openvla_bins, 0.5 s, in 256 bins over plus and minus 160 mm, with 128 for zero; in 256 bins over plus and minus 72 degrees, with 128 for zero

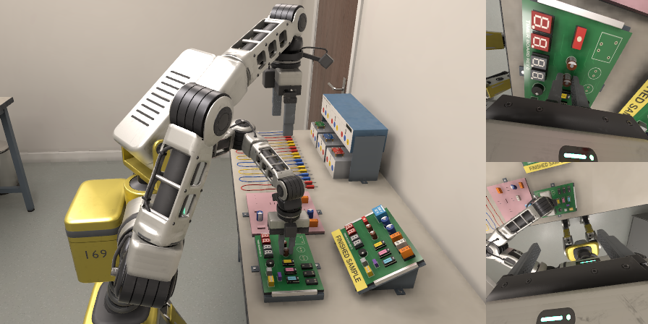R 87 -94 876, -1 89 46, 12 46 -88, 110. L 127 256 1159, -1 89 45, 100 -3 8, 17. Base. Camera 793, 1 -89 -46

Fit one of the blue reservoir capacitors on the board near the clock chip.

128 128 128 128 128 128 255 130 112 123 128 128 128 49 128 128 128
